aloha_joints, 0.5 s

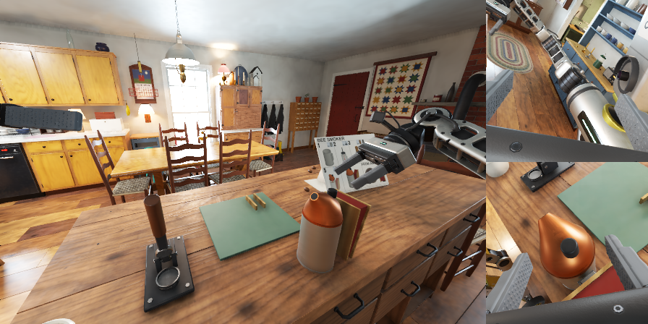R joints 101 95 -78 79 -46 95 -64, 372 -475 262, 38 68 -63, 87 -49 -1, 79. L joints 72 24 -20 95 -42 86 -10, 336 63 442, -48 -87 -7, -84 44 32, 110. Torso joints 475. Base. Camera 123 -43 442, 84 -43 -32, -46 -89 0
[1.248, 0.412, -0.343, 1.657, -0.725, 1.503, -0.167, 1.00, 1.763, 1.654, -1.354, 1.382, -0.798, 1.661, -1.122, 0.72, 0.475, 0.000, 0.000, 0.000]

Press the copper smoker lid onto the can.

[1.248, 0.412, -0.343, 1.656, -0.725, 1.503, -0.167, 1.00, 1.807, 1.610, -1.248, 1.142, -0.868, 1.900, -1.179, 0.72, 0.475, 0.000, 0.000, 0.000]
